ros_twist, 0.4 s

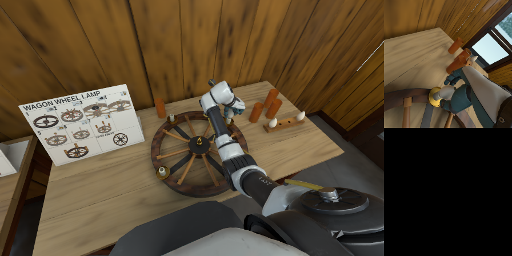R 530 -410 911, 3 0 -100, 16 -99 0, 36, tips 14 19 125, 24 71 125, 6 69 125, -10 42 56, -22 42 51. Base. Camera 68 -29 1503, 58 -21 -78, -34 -94 0

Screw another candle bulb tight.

twist: {linear: {x: 0.003, y: 0.001, z: 0.002}, angular: {x: -0.06, y: 0.00, z: 1.98}}
gripper: {position: 0.037}
thumb: {thumb_x: 0.002, thumb_y: 0.004, thumb_z: 0.000}
index: {index_x: 0.000, index_y: 0.003, index_z: 0.000}
middle: {middle_x: 0.001, middle_y: 0.006, middle_z: 0.001}
ring: {ring_x: 0.001, ring_y: -0.005, ring_z: 0.015}
little: {little_x: 0.000, little_y: -0.005, little_z: 0.013}
cmd_vel: {linear: {x: 0.000, y: 0.000}, angular: {z: 0.000}}
